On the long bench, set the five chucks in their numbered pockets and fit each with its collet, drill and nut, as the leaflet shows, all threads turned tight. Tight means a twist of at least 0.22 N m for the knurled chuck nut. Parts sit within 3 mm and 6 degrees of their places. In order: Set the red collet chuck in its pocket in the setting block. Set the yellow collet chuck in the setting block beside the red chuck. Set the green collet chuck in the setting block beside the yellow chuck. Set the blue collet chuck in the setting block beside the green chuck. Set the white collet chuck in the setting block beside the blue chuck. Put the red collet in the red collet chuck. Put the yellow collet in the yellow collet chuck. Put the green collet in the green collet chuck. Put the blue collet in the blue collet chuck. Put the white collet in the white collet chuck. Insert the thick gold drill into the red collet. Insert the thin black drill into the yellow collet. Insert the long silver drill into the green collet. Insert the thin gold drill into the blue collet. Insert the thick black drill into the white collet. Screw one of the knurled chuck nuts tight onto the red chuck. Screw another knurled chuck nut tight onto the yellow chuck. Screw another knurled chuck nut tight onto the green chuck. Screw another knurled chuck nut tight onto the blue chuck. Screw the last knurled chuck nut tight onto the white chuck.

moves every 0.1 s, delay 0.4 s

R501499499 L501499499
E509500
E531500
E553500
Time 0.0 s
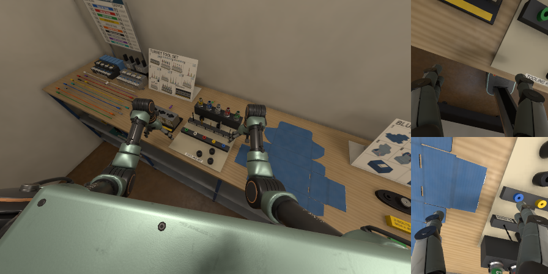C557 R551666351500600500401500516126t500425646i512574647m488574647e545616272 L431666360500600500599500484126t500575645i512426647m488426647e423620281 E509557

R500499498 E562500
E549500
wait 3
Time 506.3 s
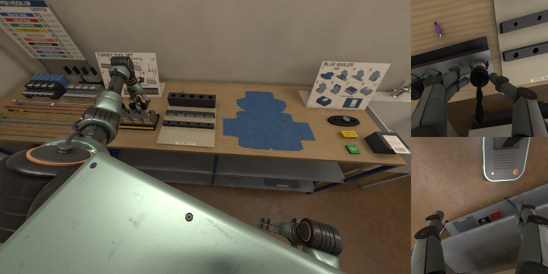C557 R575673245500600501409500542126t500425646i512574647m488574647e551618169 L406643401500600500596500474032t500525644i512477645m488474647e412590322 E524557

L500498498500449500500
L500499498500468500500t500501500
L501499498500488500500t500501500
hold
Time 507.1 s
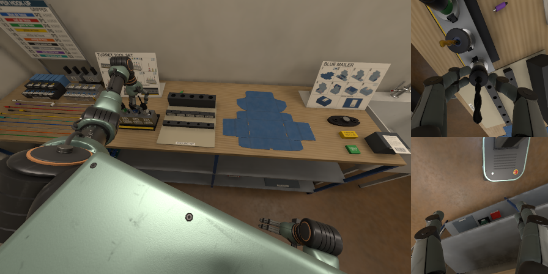C557 R575673245500600501409500542126t500425646i512574647m488574647e551618169 L406643401500600500555500584032t500525644i512477645m488474647e412590322 E524557

Lt500495500i500499500m500500499
Lt500495499i500503499m500504499
Lt500486495i500511496m500512497
Lt500478490i500519493m500519493
Lt500476489i500521492m500521492
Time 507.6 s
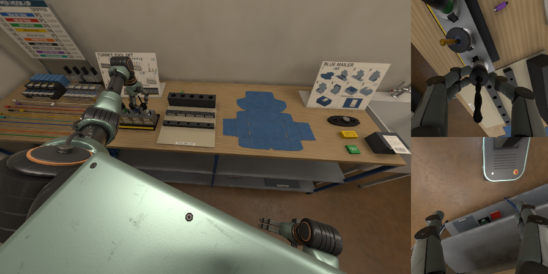C557 R575673245500600501409500542126t500425646i512574647m488574647e551618169 L406643401500600500555500584029t500524646i512478647m488476647e412590322 E524557

L500498499500503500500t500476489
L500498499500521500500m500521493
L501498499501541500500
L501498499501552500500
L500498499500554500500
L500498499500553500500
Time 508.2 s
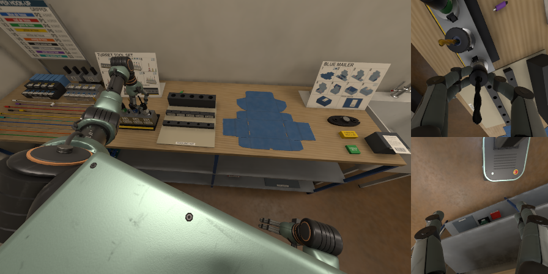C557 R575673245500600501409500542126t500425646i512574647m488574647e551618169 L406643401500600500556500583025t500522645i512480646m488478646e412590322 E524557

L501498499500554500500
L501498499501555500500
L500498499501555500500
L500498499500554500500
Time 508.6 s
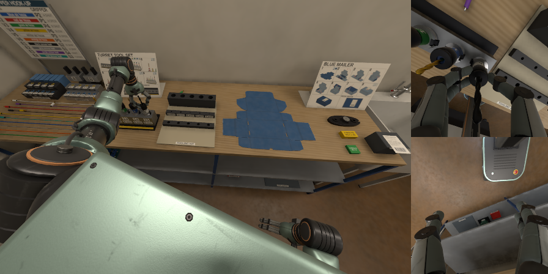C557 R575673245500600501409500542126t500425646i512574647m488574647e551618169 L406643401500600500595500530025t500522645i512480646m488478646e412590322 E524557

L500498499500554500500
L501498499500554500500
L500498499501554500500
L500498499501554500500
